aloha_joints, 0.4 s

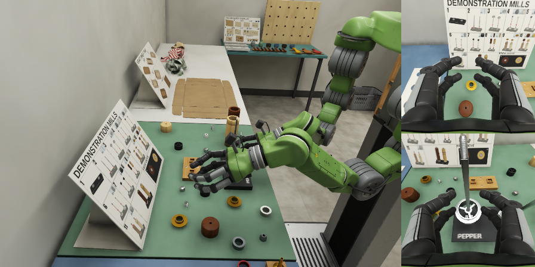R joints -49 -15 43 97 -11 -98 159, 517 55 918, 85 -1 -53, -1 -100 -1, 42, tips 18 -29 147, 18 29 147, -18 31 147, -18 -32 147. L joints 15 -19 73 73 42 -77 94, 663 276 1013, 90 -8 -44, -9 -100 0, 24, tips 18 20 147, 18 -20 147, -18 -20 147, -18 20 146. Torso joints 613. Base. Camera 686 823 1480, -4 -85 -52, -100 2 5
[0.265, -0.327, 1.269, 1.272, 0.726, -1.348, 1.644, 0.19, 0.018, 0.020, 0.147, 0.018, -0.020, 0.147, -0.018, -0.020, 0.147, -0.018, 0.020, 0.146, -0.849, -0.259, 0.745, 1.700, -0.184, -1.706, 2.772, 0.33, 0.018, -0.029, 0.147, 0.018, 0.029, 0.147, -0.018, 0.031, 0.147, -0.018, -0.032, 0.147, 0.613, 0.000, 0.000, 0.000]

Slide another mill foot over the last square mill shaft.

[0.265, -0.328, 1.268, 1.273, 0.726, -1.348, 1.643, 0.19, 0.018, 0.020, 0.147, 0.018, -0.020, 0.147, -0.018, -0.020, 0.146, -0.018, 0.020, 0.147, -0.848, -0.285, 0.653, 1.659, -0.271, -1.546, 2.811, 0.33, 0.018, -0.029, 0.147, 0.018, 0.029, 0.147, -0.018, 0.001, 0.137, -0.018, -0.001, 0.137, 0.613, 0.000, 0.000, 0.000]
